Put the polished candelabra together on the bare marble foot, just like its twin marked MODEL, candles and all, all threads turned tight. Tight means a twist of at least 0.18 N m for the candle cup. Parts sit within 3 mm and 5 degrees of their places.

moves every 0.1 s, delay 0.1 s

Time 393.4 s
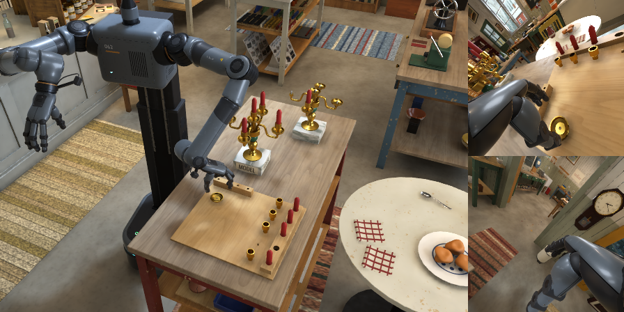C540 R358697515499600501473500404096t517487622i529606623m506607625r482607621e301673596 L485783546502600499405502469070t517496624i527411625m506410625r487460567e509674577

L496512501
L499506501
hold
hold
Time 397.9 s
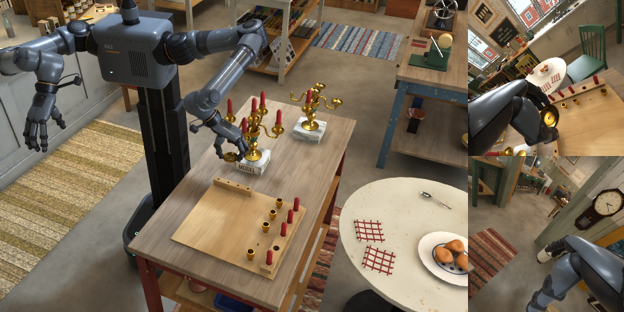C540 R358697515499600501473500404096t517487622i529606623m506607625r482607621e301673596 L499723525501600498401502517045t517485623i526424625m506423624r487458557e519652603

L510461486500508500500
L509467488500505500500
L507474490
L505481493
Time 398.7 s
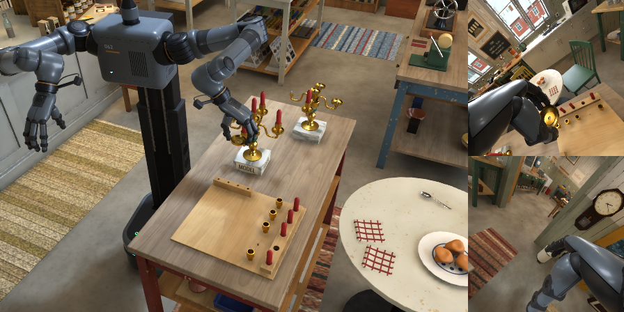C540 R358697515499600501473500404096t517487622i529606623m506607625r482607621e301673596 L505700517501600498404502528045t517485623i526424625m506423624r487458557e519650606

hold
B500500501
B497500507
B492500519
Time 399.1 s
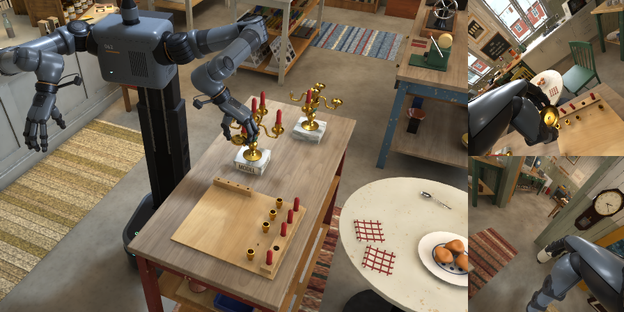C540 R359697515499600501473500404096t517487622i529606623m506607625r482607621e301673596 L505700517502600498404502529045t517485623i526424625m506423624r487458557e519650606

L502500502 B487500535
R504498503 L504499505499499501500 B482499548
B478499559
B475498565
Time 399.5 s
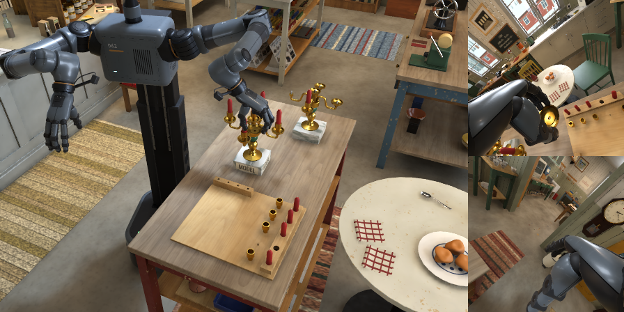C540 R377698516500600501484501401096t517487622i529606623m506607625r482607621e308673592 L522700536502600498401502517045t517485623i526424625m506423624r487458557e524650622

R501499502 B473498569
L499499501 B472498571
B472498571
B473498569
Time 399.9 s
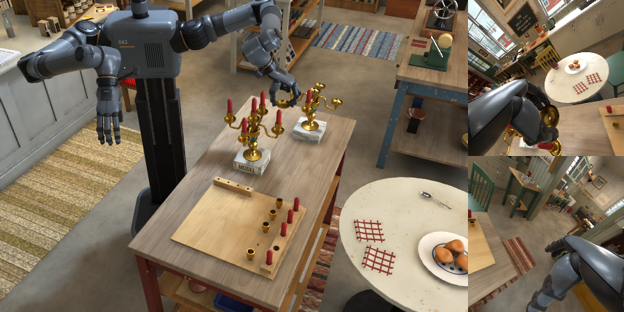C540 R411697526499600500506501400096t517487622i529606623m506607625r482607621e327673584 L549701576502600498400502496045t517485623i526424625m506423624r487458557e532650660

B474498564
B477499556
R498500499 B482499545
L497499497 B487499533
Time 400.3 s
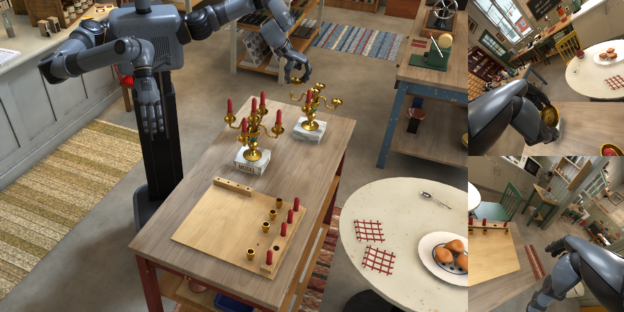C540 R438697540499600500524500403096t517487622i529606623m506607625r482607621e346673581 L564700616502600498403502477045t517485623i526424625m506423624r487458557e531650696

B492500521
R498502496 L498500495
R498501497 L499501496501501500500
hold
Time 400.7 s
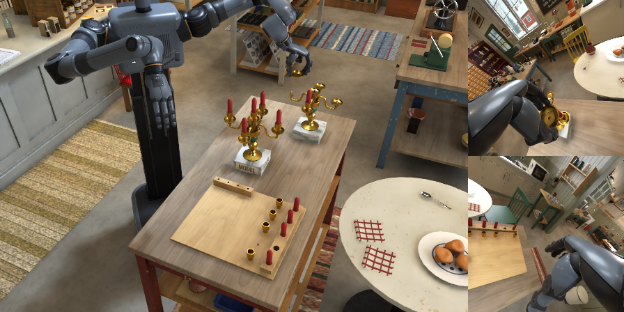C540 R444697545499600500529500404096t517487622i529606623m506607625r482607621e352673581 L566700626502600498404502472045t517485623i526424625m506423624r487458557e529650708

L500500499
hold
hold
hold
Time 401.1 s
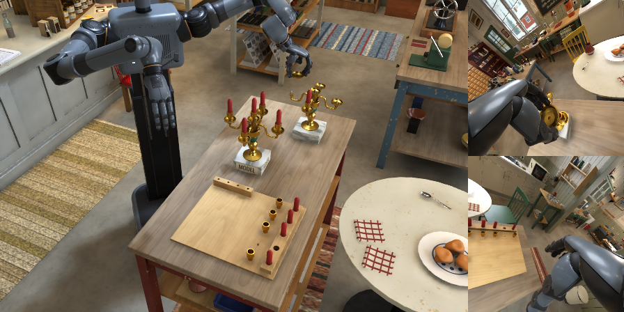C540 R444697544499600500529500404096t517487622i529606623m506607625r482607621e351673581 L566700625502600499404502473045t517485623i526424625m506423624r487458557e529650708

hold
hold
hold
L500504507500498500500
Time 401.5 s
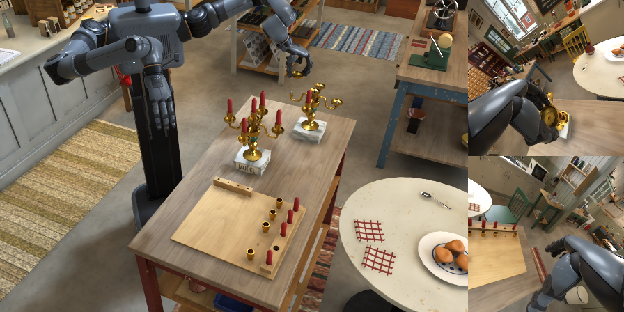C540 R444697544499600500529500404096t517487622i529606623m506607625r482607621e352673581 L566701625502600499404502473045t517485623i526424625m506423624r487458557e529650708

L500510515500494500500
L500515523499486500500
L501519528499479500500
L501521530499474499500
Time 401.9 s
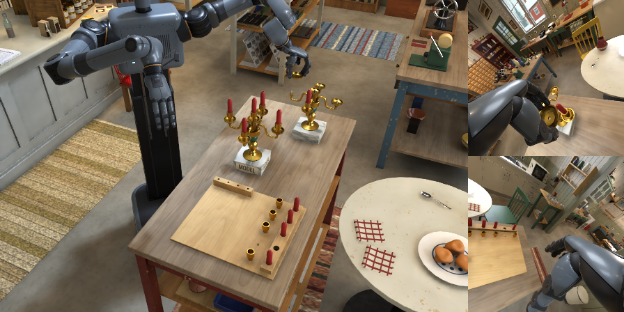C540 R444697544499600500529500404096t517487622i529606623m506607625r482607621e352673581 L567706633503600498409502458045t517485623i526424625m506423624r487458557e528650710

L501521530500472499500
L501521530500471499500
L501521529499470499500
L501522530500470499500
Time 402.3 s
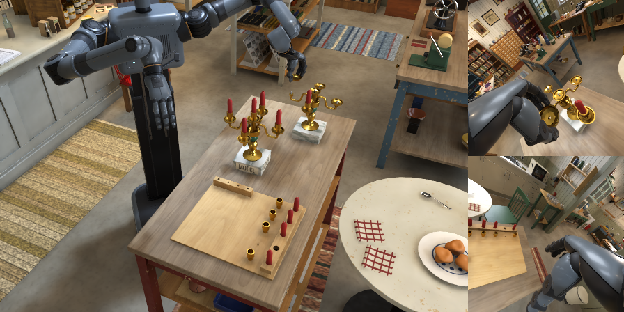C540 R444697544499600500529500404096t517487622i529606623m506607625r482607621e352673581 L568715646504600498435501424045t517485623i526424625m506423624r487458557e528650712

L501522529500471499500
L501523528500471499500
L501524528500471499500
L501525527500471499500
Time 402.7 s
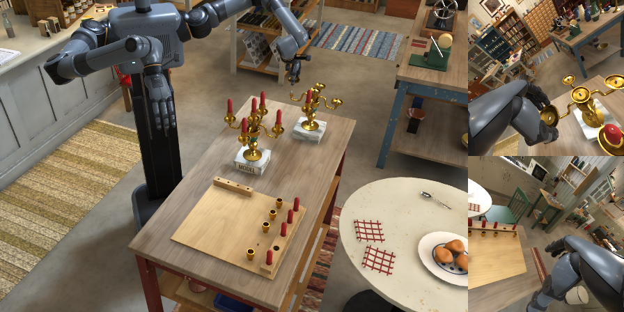C540 R444697544499600500529500404096t517487622i529606623m506607625r482607621e352673581 L568726659506600500475501403045t517485623i526424625m506423624r487458557e528651711

L501525525500472499500
L501524521500478500500
L501522516500484500500
L500517510500491500500
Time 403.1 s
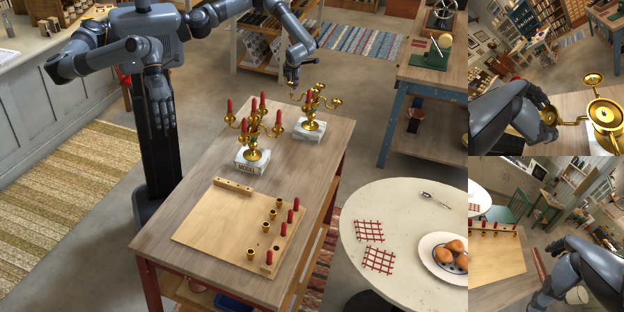C540 R444697544499600500529500404096t517487622i529606623m506607625r482607621e352673581 L569737669506600502513501401045t517485623i526424625m506423624r487458557e529652710

L499512504500497500500
L500506501
hold
L499500500500500500500
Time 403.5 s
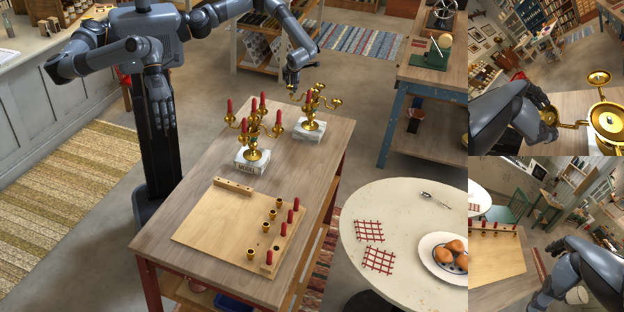C540 R444697544499600500529500404096t517487622i529606623m506607625r482607621e352673581 L570741671507600502518501402045t517485623i526424625m506423624r487458557e530653709

hold
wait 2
L500501501
L499503501
L499505500500500501500
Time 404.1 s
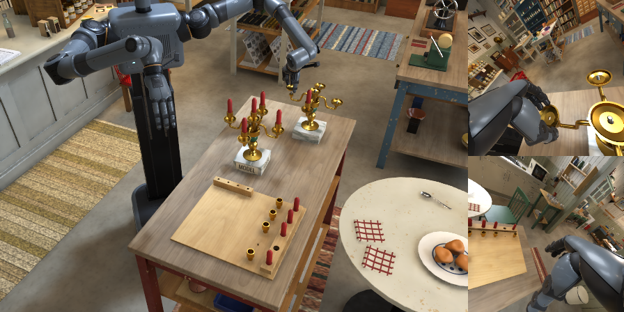C540 R444697544499600500529500404096t517487622i529606623m506607625r482607621e352673581 L569742671507600502518501402045t517485623i526424625m506423624r487458557e530653709

L500507500
L500508500
L500509500
L500508500
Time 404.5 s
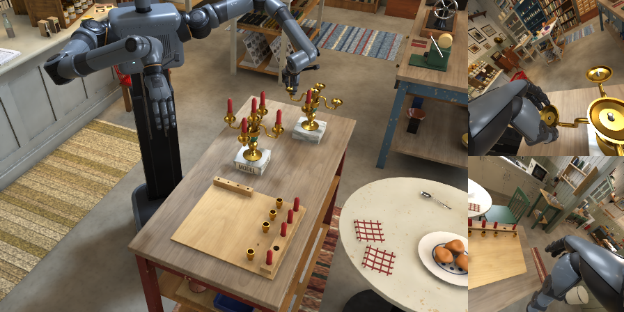C540 R444697544499600500529500404096t517487622i529606623m506607625r482607621e352673581 L569745671506600502518501402045t517485623i526424625m506423624r487458557e531654707

L500508500
L500505500
hold
hold
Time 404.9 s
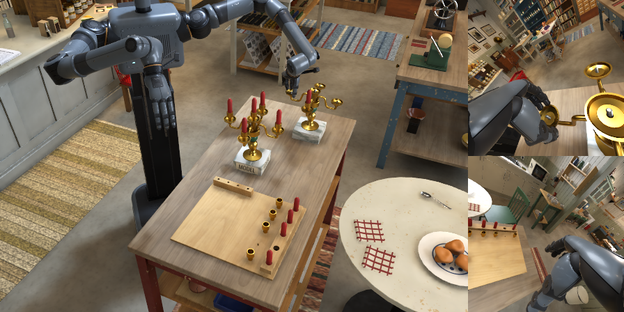C540 R444697544499600500529500404096t517487622i529606623m506607625r482607621e352673581 L570748671506600502518501402045t517485623i526424625m506423624r487458557e531655706

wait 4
Lt500492500i500503500m500504500
Lt500499500i500501500m500501500
Lt500501500i500499500m500499500
Lt500501500i500499500m500499500
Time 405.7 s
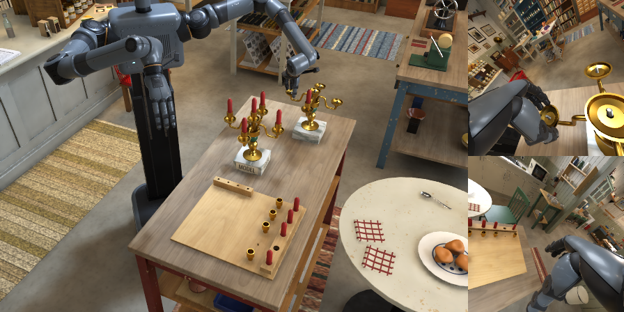C540 R444697544499600500529500404096t517487622i529606623m506607625r482607621e352673581 L569748671506600502518501402047t517486624i526423625m506423625r487458557e531655706

Lt500502500i500498500m500498500
Lt500502500i500497500m500497500
Lt500505500i501494500m500494500r500501503
Lt500503500r500501505
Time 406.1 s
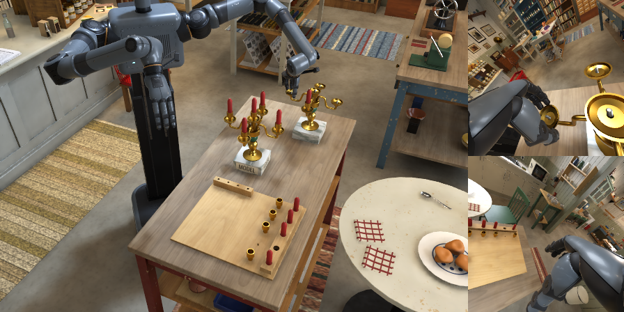C540 R444697544499600500529500404096t517487622i529606623m506607625r482607621e352673581 L569748671506600502518501402052t517489624i527420625m506420625r487458557e531655706

Lr500502506
Lr500501506
Lr500500505
Lr500500503
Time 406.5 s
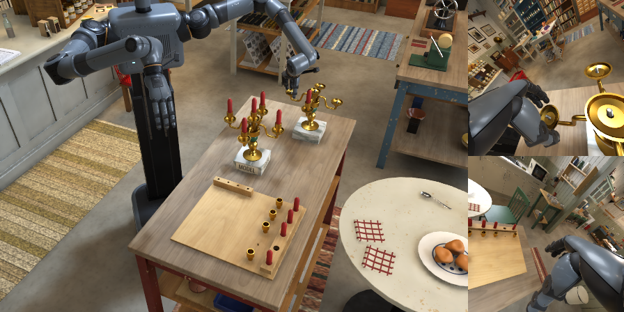C540 R444697544499600500529500404096t517487622i529606623m506607625r482607621e352673581 L569748671506600502518501402059t517491624i527416625m506416625r487460564e531655706

L500499500r500500502
hold
L500496500
L500489500
L502482499500501500500
